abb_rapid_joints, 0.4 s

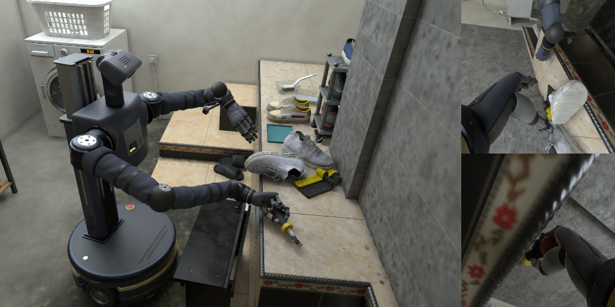R joints 79 14 -100 69 -8 -66 18, 775 -109 713, 69 -72 -10, 72 70 0, 14, tips 14 31 124, 25 61 126, 6 60 125, -10 43 56, -22 42 51. L joints 81 55 -54 121 65 -76 -18, 553 199 870, 62 29 -73, -42 91 1, 96, tips 15 12 123, 21 -106 124, 4 -107 125, -12 -107 122, -27 -101 104. Torso joints 400. Base. Camera 827 -1069 1564, -22 82 -53, 95 30 6
T_ROB_R: MoveAbsJ [78.6,13.6,-99.8,69.0,-8.3,-65.7,18.3], vmax, fine, tool0;
T_ROB_R: g_MoveTo 14.5;
T_ROB_R: Set_thumb [13.8,31.0,123.6];
T_ROB_R: Set_index [25.0,61.3,125.5];
T_ROB_R: Set_middle [5.6,59.6,125.4];
T_ROB_R: Set_ring [-9.8,43.2,55.7];
T_ROB_R: Set_little [-21.9,41.6,51.0];
T_ROB_L: MoveAbsJ [80.6,54.8,-53.7,120.6,65.4,-75.6,-18.3], vmax, fine, tool0;
T_ROB_L: g_MoveTo 96.0;
T_ROB_L: Set_thumb [14.7,11.7,123.1];
T_ROB_L: Set_index [21.2,-105.8,124.2];
T_ROB_L: Set_middle [3.8,-106.7,125.1];
T_ROB_L: Set_ring [-12.3,-106.7,121.7];
T_ROB_L: Set_little [-27.1,-101.0,104.0];
Set_torso [399.8];
Set_base [0.0,0.0,0.0];

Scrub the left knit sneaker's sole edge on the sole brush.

T_ROB_R: MoveAbsJ [78.7,15.4,-99.8,70.2,-8.8,-64.1,18.5], vmax, fine, tool0;
T_ROB_R: g_MoveTo 0.4;
T_ROB_R: Set_thumb [18.3,65.6,106.8];
T_ROB_R: Set_index [20.4,41.2,117.1];
T_ROB_R: Set_middle [5.2,43.1,116.4];
T_ROB_R: Set_ring [-9.9,43.5,55.4];
T_ROB_R: Set_little [-21.5,41.6,51.0];
T_ROB_L: MoveAbsJ [79.9,54.1,-55.6,123.7,59.9,-76.2,-16.7], vmax, fine, tool0;
T_ROB_L: g_MoveTo 94.2;
T_ROB_L: Set_thumb [14.7,7.7,124.2];
T_ROB_L: Set_index [21.2,-100.8,125.2];
T_ROB_L: Set_middle [3.8,-101.7,125.1];
T_ROB_L: Set_ring [-12.3,-101.7,121.7];
T_ROB_L: Set_little [-28.1,-100.0,105.0];
Set_base [-0.1,0.0,0.0];
